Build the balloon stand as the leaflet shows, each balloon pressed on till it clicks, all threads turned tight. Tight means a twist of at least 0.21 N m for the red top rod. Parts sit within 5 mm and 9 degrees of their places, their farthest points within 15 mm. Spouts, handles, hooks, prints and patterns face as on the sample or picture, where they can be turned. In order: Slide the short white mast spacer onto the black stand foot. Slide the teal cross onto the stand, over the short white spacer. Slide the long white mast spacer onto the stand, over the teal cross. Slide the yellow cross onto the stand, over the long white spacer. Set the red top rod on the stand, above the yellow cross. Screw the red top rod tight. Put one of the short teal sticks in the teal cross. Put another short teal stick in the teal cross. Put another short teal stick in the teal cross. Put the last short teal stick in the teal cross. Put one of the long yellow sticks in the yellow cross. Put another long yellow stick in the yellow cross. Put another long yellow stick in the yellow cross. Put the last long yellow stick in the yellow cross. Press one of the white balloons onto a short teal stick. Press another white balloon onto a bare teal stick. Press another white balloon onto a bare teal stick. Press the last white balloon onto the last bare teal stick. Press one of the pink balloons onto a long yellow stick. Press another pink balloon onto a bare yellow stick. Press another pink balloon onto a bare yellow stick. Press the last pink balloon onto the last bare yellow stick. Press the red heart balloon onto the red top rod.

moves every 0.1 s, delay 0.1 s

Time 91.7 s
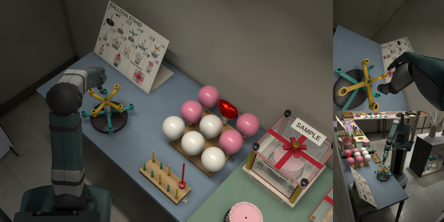C555 R426831523513599504491497600033t516513624i515581626m507543574e421728419

R500449500
R500450500
R500450500
R500450501
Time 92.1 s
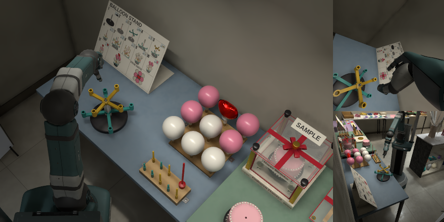C555 R426810523513599504491497600033t516513624i515581626m507543574e420724410

R500454501
R500461500
R500472500
R501483500
